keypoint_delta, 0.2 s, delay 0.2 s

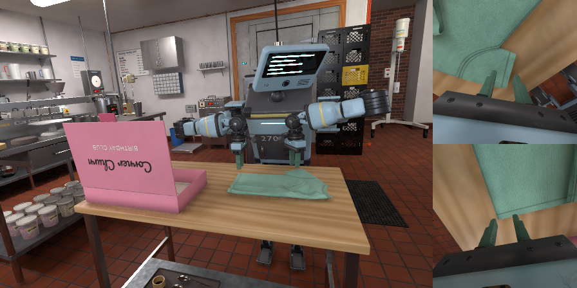R 86 384 1105, 0 100 0, -34 0 -94, 34. L 345 392 1095, 0 100 -1, -24 0 97, 36. Base. Camera 436, -2 24 97, 100 7 0

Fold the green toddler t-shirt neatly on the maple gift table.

R500513500 L512509498499500501500500501 B500500500
